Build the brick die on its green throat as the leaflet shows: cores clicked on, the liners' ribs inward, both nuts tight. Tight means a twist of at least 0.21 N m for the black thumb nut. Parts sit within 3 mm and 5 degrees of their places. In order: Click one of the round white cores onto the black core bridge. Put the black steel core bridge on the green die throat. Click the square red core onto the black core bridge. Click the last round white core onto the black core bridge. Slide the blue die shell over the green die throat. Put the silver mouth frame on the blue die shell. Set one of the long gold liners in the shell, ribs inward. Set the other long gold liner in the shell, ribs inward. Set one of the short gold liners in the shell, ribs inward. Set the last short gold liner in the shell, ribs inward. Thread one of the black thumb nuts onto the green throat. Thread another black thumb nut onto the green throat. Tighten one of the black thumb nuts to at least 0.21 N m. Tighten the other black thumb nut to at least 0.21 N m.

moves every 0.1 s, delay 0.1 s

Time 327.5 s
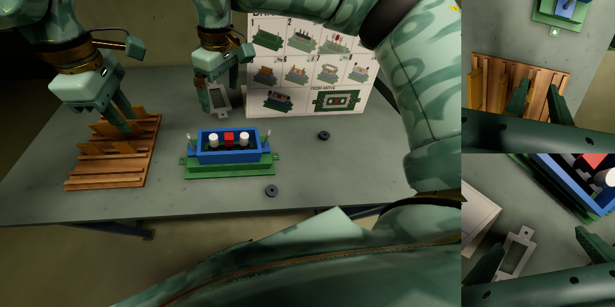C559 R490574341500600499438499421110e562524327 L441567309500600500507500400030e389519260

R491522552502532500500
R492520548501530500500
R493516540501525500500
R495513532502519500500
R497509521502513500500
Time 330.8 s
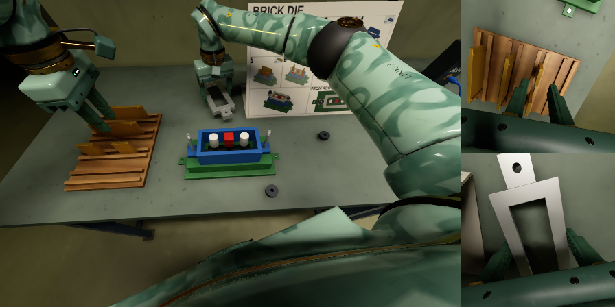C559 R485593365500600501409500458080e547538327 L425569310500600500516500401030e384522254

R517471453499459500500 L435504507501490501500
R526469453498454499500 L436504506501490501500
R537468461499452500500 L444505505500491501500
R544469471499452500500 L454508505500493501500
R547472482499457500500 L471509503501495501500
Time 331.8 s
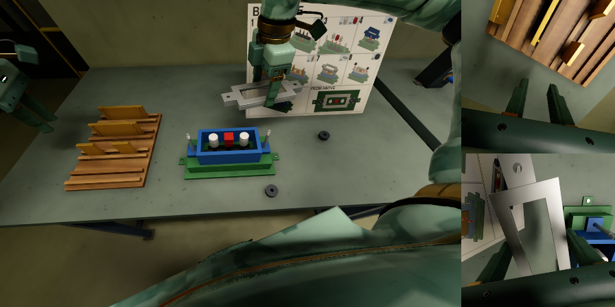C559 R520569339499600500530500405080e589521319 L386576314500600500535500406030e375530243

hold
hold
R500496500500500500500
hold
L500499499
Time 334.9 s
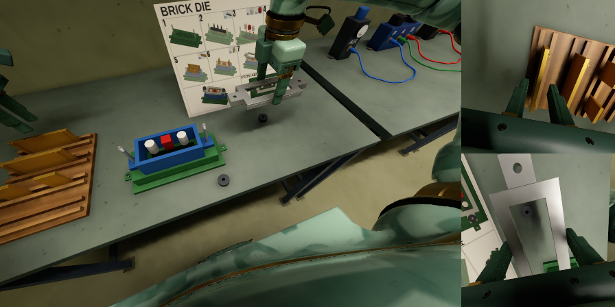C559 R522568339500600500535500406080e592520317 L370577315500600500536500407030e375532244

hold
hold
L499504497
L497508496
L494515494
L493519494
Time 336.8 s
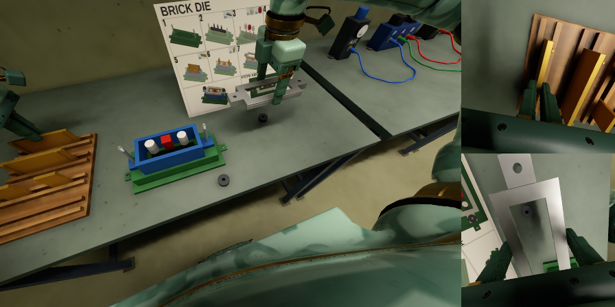C559 R522568339500600500535500406080e592520317 L368586312500600499536499407008e374537241

L517468498
L532469497
L546474497
L554477497
L558479497
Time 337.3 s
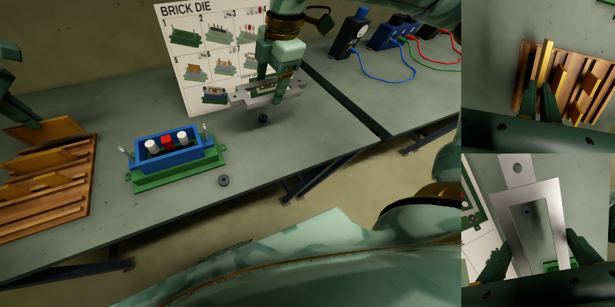C559 R522568339500600500535500406080e592520317 L384572312499600500536500407008e374530241

L560481496500500500500
L561482496
L561484496
L561485496
L561486496
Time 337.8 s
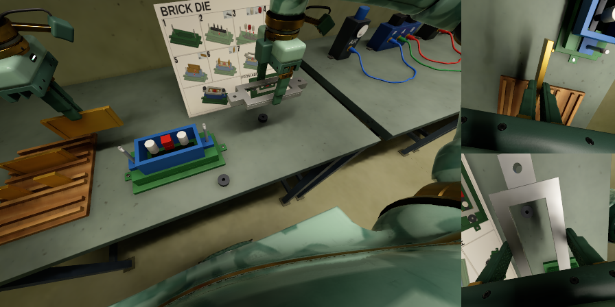C559 R522568339500600500535500406080e592520317 L416564311499600500536500407008e380521248

L560487496500500500500
L561490496
L559492496
L550494496500500500500
L539496496
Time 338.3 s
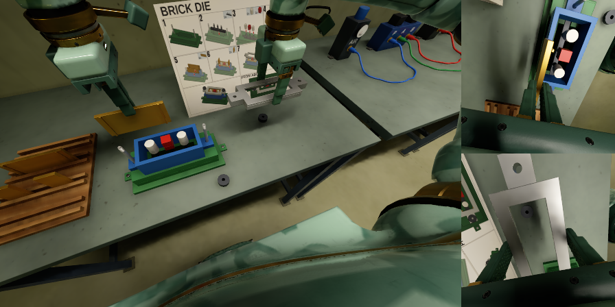C559 R522568339500600500535500406080e592520317 L448560311499600500536500407008e394511261

L525500498
L512503498
L504502498
L501499499
hold
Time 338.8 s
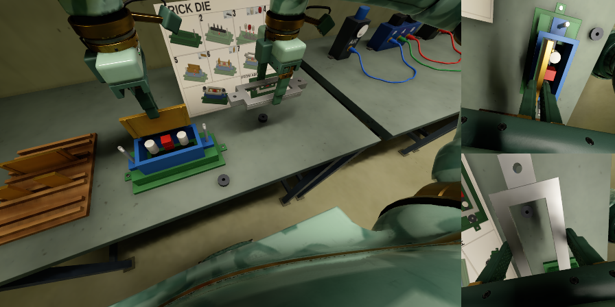C559 R522568339500600500535500406080e592520317 L458561310499600500536500407008e401510266

hold
L499500498501500497500
L498502498502500495500
L497503498503500494500
L498503497503500494500
L499505497501500496500
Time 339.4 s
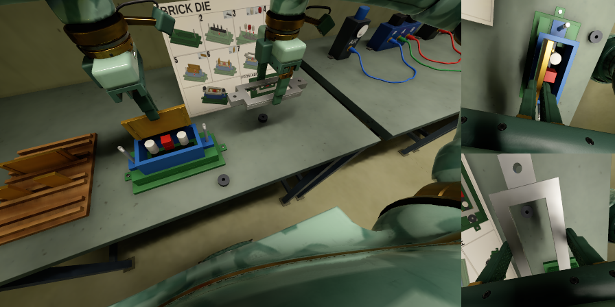C559 R522568339500600500535500406080e592520317 L457563310505600503537501407008e397513264

L500507498
L499506498
L497502498
L498501498499500502500
L501503499499500505500
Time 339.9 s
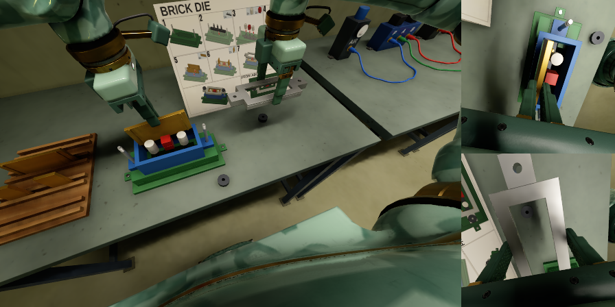C559 R522568339500600500535500406080e592520317 L456567310509600504537500407008e394517263

L502507500498500506500
L502509500498500505500
L501511500499500503500
L500513500
L500513500
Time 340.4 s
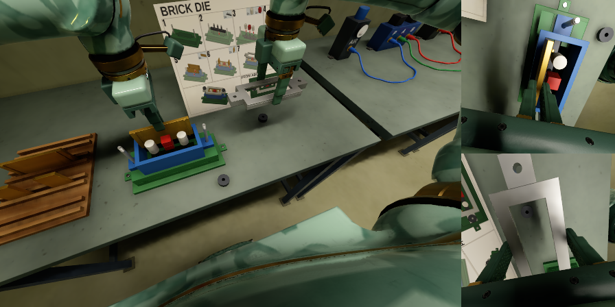C559 R522568339500600500535500406080e592520317 L457572310501600500537500407008e399517267

L500511500
L500507500
L500504499
hold
hold
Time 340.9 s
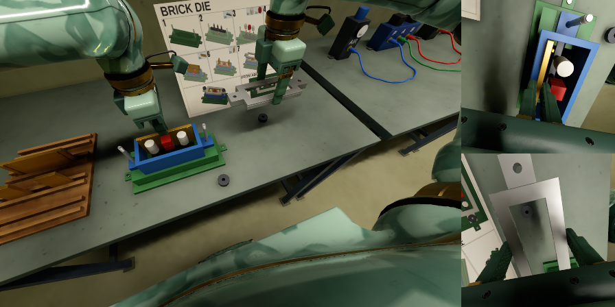C559 R522568339500600500535500406080e592520317 L457578311501600500537500407008e398522268

L500499499500500500510
L500498499500500500505
L500492499
L499486499501499500500
L494481498501494500500
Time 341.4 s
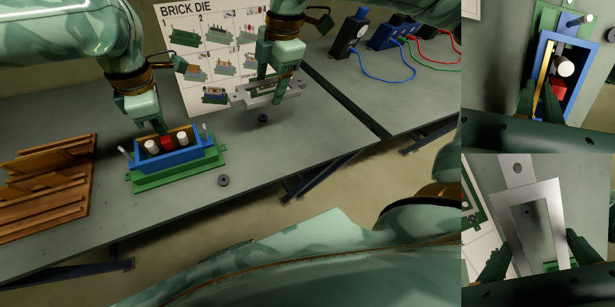C559 R522568339500600500535500406080e592520317 L457577311500600500537500407013e398521268

L489480496500488500517
L480487496499479500500
L471495495499471500500
L463499493500462500500
L457501492500456500500
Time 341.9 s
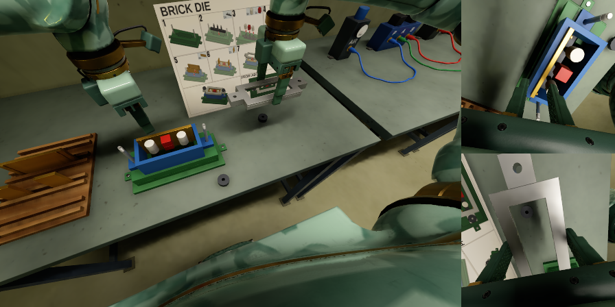C559 R522568339500600500535500406080e592520317 L448570310500600500563500423030e394514261

L454502492499452500500
L453503491499451500500
L452503491500451500500
L452503491500450500500
L452502492499450500500
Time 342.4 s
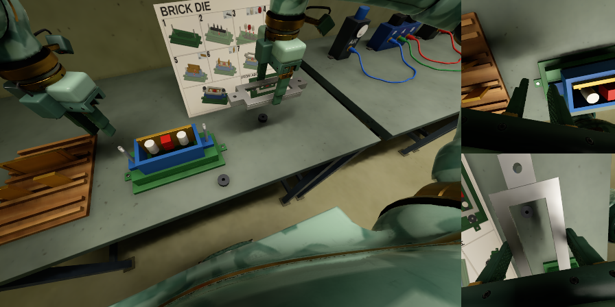C559 R522568339500600500535500406080e592520317 L423572305501600501600499502030e382510245

L452502492499451500500
L453502492499451501500
L453502492499450501500e490504480
L453503492500451501500e488512481
L453504491500452501500e489513482
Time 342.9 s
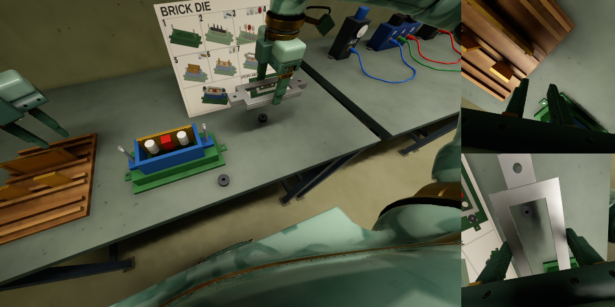C559 R522568339500600500535500406080e592520317 L397573301501600500556499583030e375510232

L457504492500456500500e491513486
L463504494500461500500e494509490
L470504494500468501500e497504495
L477503495500476501500e498503497
L485502497500484501500
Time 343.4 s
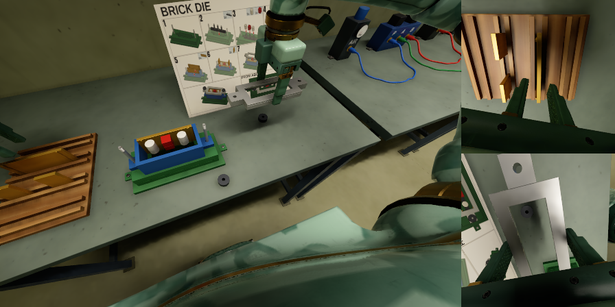C559 R522568339500600500535500406080e592520317 L375576297501600500480500598030e371515225

L492502498500491501500
L497501498
L499500498500499500500
L500500499
hold
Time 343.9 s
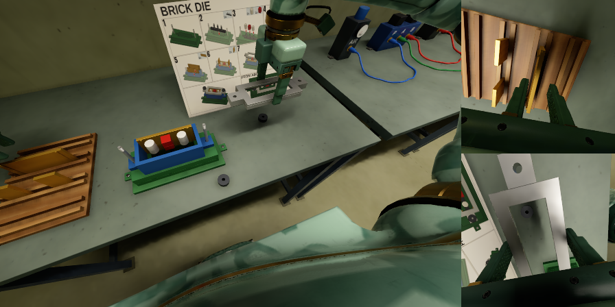C559 R522568339500600500535500406080e592520317 L370577296500600500464500593030e371516224

hold
hold
L503503499
L505507500
L508514501
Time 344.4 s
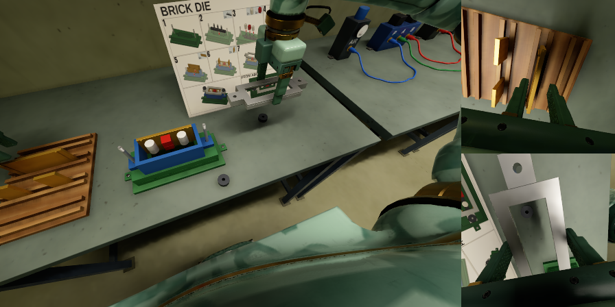C559 R522568339500600500535500406080e592520317 L371579296500600500464500593030e371516224

L511518501
L508516501
L504511500
L501505499
L500501499500500500470
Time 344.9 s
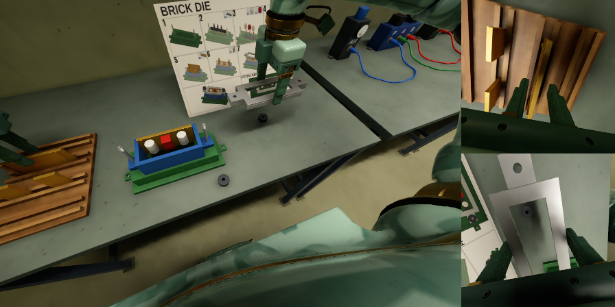C559 R522568339500600500535500406080e592520317 L374586297500600500464500593030e371519226

L500500499
L500501499
hold
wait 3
L500494499
L501487499500501500500
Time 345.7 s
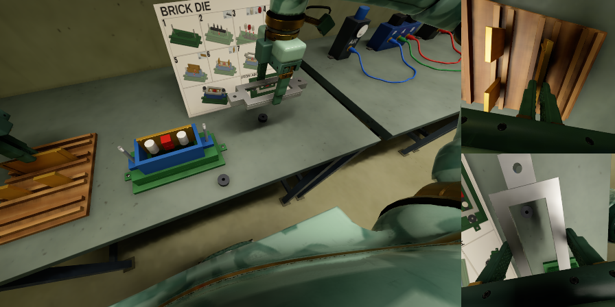C559 R522568339500600500535500406080e592520317 L374587297500600500464500593008e371519226

L506477499500505500500
L513472499500512500500
L522473499501522500500
L531478500501531500500
L539480500500539500500
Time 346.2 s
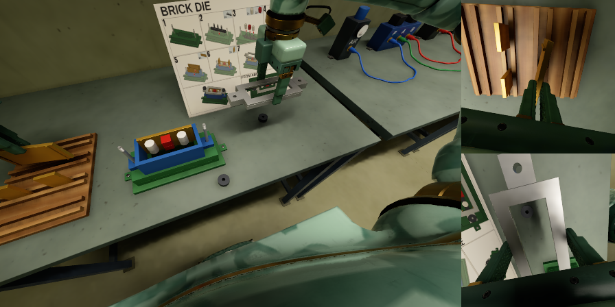C559 R522568339500600500535500406080e592520317 L381576297500600500488500599008e372515225

L545479500500545500500
L548478499500549500500
L550478499500550500500
L550478499500550500500
L549477499500550500500
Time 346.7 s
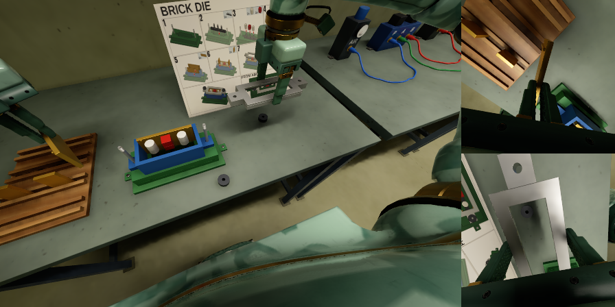C559 R522568339500600500535500406080e592520317 L406565298499600500570500572008e375511231

L549476499500550499500
L550476499500550499500
L550479499500550500500
L549483499500550500500
L548490500500549500500
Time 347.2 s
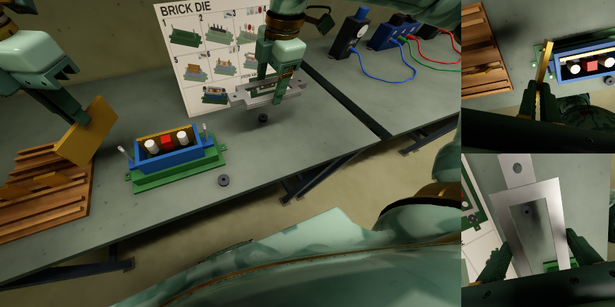C559 R522568339500600500535500406080e592520317 L433554298499600500599501483008e383507244

L548498499500548500500
L544506499500544500500
L538510499500539499500
L530510499500531499500
L523509499500524500500
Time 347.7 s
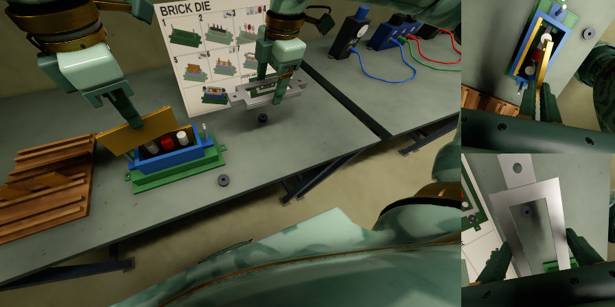C559 R522568339500600500535500406080e592520317 L457556299499600500554500416008e395511261

L514509499500514500500
L506508498500506500500
L502505498500502500500
hold
hold
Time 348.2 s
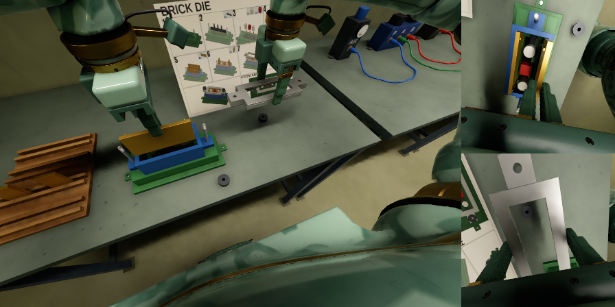C559 R522568339500600500535500406080e592520317 L462561299499600500537500407008e399516267

hold
L499500499501500498500
L498502499502500495500
L497503499502500494500
L498503498502500495500
L499505498e494514499
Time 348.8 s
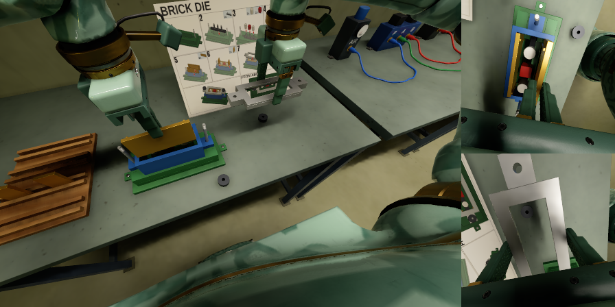C559 R522568339500600500535500406080e592520317 L461563299505600502537500407008e396521266

L500507499e497512501
L499506498e498507500
L497503498e497503498
L499502498500500502500e502498501
L501504499499500505500
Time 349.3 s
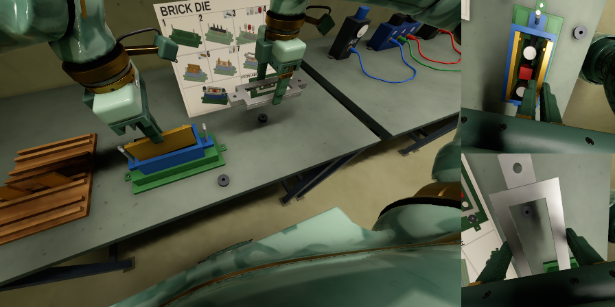C559 R522568339500600500535500406080e592520317 L461567299507600503537500407008e393526265

L502507499498500506500
L502509499498500505500
L502511498499500503500
L501513497
L501513497
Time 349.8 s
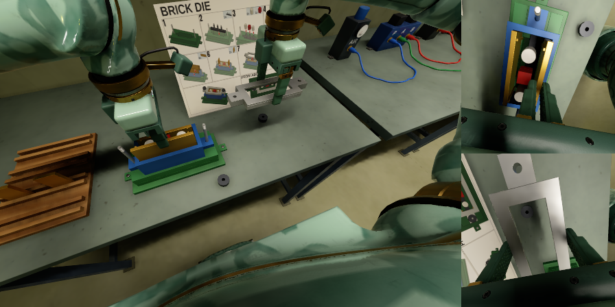C559 R522568339500600500535500406080e592520317 L462572299499600500537500407008e397526268

L501511498
L501507498
L500503498
L500500498
hold
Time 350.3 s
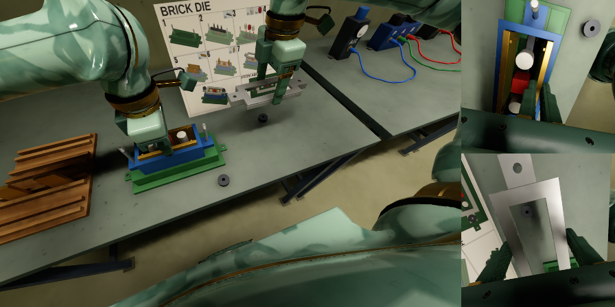C559 R522568339500600500535500406080e592520317 L462578299499600500537500407008e397530269

hold
L500501498500500500510
L500499498500500500505
L500493499
L498486500
L493477498
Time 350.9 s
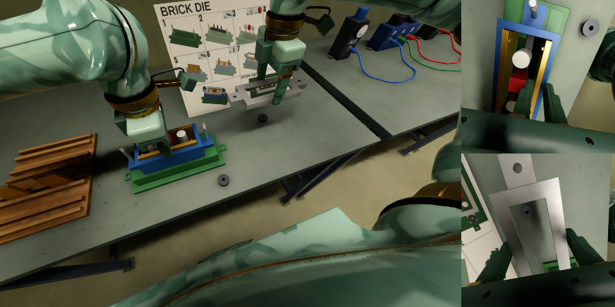C559 R522568339500600500535500406080e592520317 L462577298499600500537500407017e397529269

L484472496500500500513
L468477494
L453486491e468501470
L444494490
L440500489
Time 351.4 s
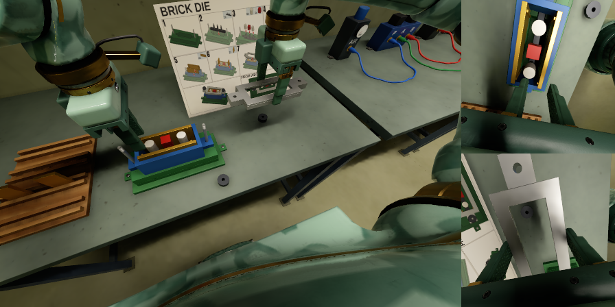C559 R522568339499600500535500406080e592520317 L448566296500600500537501407030e388523259

L440506488500501500500
L440511489
L440515489
L441517490
L447516490
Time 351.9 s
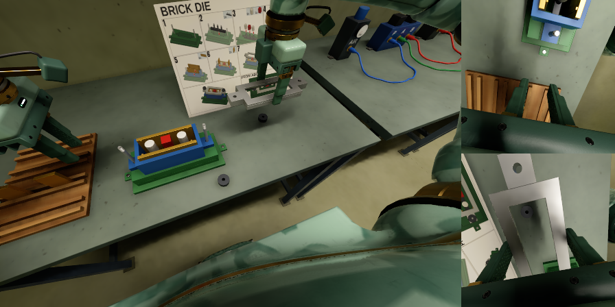C559 R522568339500600500535500406080e592520317 L416570290501600501536500407030e371531235

L455513491
L468509494
L480505496
L491502498
L498500499500500500500
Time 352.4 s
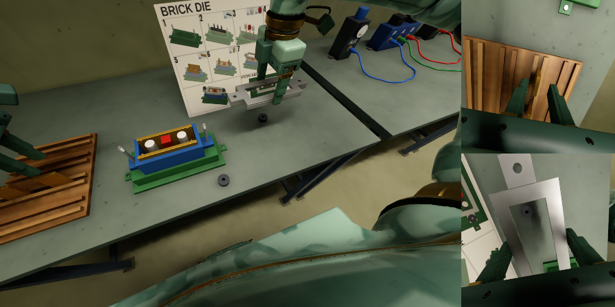C559 R522568339500600500535500406080e592520317 L395577286500600500536500407030e367537221

hold
hold
L498503498
L496508496
L494515495
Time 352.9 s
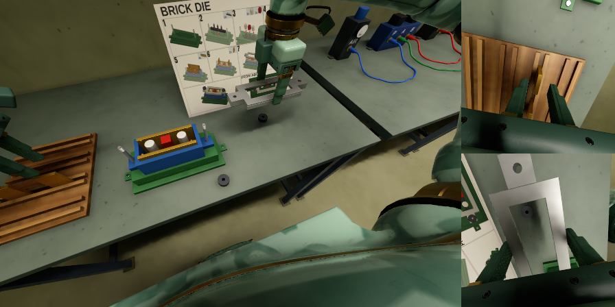C559 R522568339500600500535500406080e592520317 L393578286500600500536500407030e367538221

L493520494501500501500
L494517495
L497511497
L500505499
L500501500500500500470
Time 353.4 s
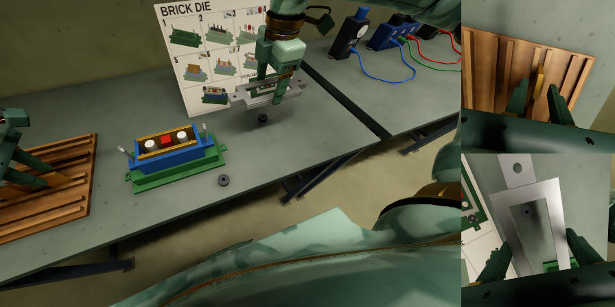C559 R522568339500600500535500406080e592520317 L391586284499600500536501407030e366542217

L501500499
L501501499
hold
hold
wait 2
L500494499
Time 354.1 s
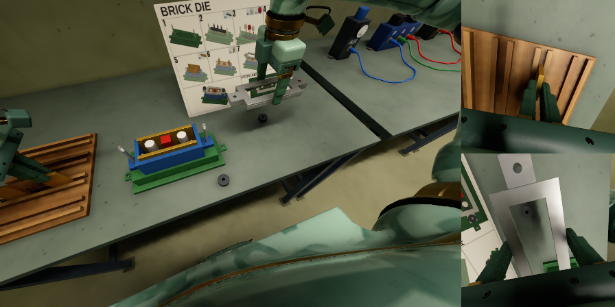C559 R522568339500600500535500406080e592520317 L391587284499600500536501407007e366542217

L501486499500499500500
L507475501500496500500
L517468504500492500500
L530468508500484500500
L542471512500477500500
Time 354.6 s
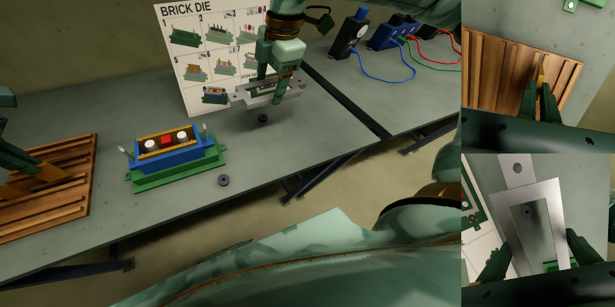C559 R522568339500600500535500406080e592520317 L396576286499600501545501411007e367537220

L549471514500474500500
L553470514500472500500
L554469514500471500500
L554470515500471499500e527464538
L556474516500470499500e532467535
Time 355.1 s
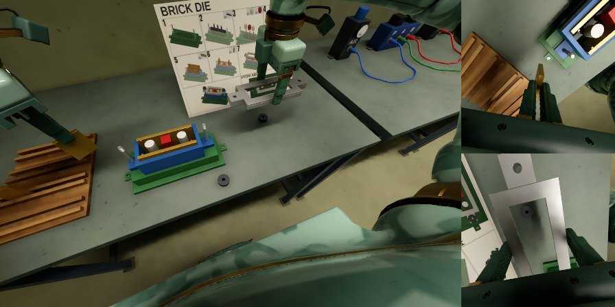C559 R522568339500600500535500406080e592520317 L423560294498600500583501444007e375520240

L558479516501469499500e538467534
L560486517501468499500e542470532
L560494517501468499500e545476531
L558503516501469499500
L555510515501471499500
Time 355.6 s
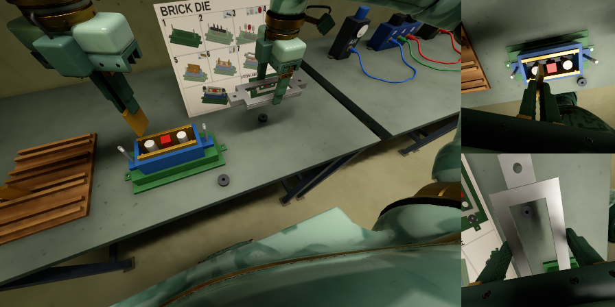C559 R522568339500600500535500406080e592520317 L455553304499600500600501501007e397503258

L546512513501475499500
L535511510501481499500
L521511506501489499500
L510511502501495499500
L503507500
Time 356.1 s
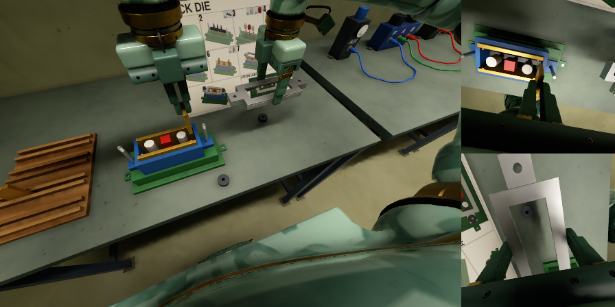C559 R522568339500600500535500406080e592520317 L474559310499600500593501536007e416499268

hold
L500499499500500500500
hold
hold
L500499498503500501500
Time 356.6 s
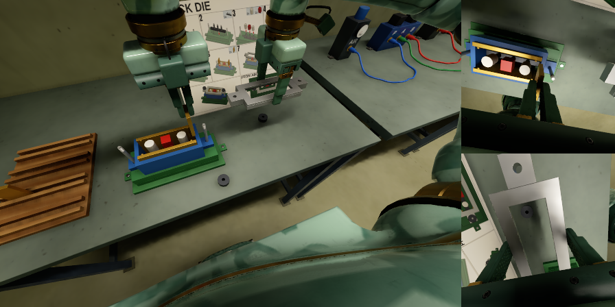C559 R522568339500600500535500406080e592520317 L475561310499600500593500536007e416500269

L501500497506500502500
L501502496508500502500
L501504495509500503500
L501505496507500502500
L501505497
